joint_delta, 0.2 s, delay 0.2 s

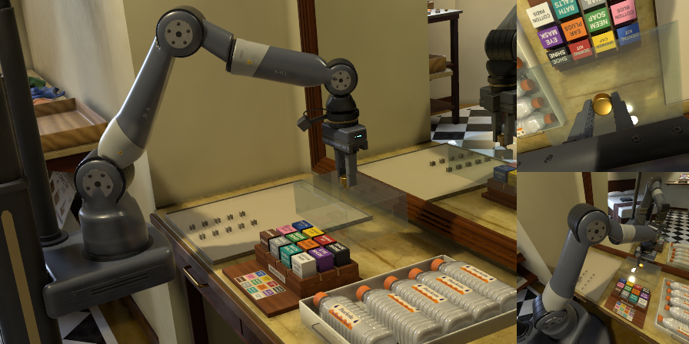R joints 32 41 66 0 73 -28, 510 -279 197, 0 0 -100, 7 100 0, 27. Torso joints 366. Base. Camera -308 -1479 700, 43 85 -31, 87 -48 -10

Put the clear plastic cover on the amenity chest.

R563375702500423437473 B500500500
